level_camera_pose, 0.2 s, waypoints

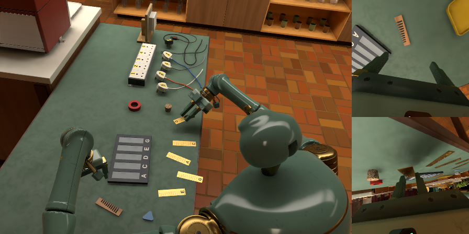R 103 908 924, -67 63 -39, 51 0 -86, 26. L -232 846 528, 0 100 0, -84 0 -54, 110. Camera 963, 5 70 71, 100 -7 0
R526727481433563461551500414026 L442711382500600500416500446110

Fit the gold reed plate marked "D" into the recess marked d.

R522726478432563462548499412022
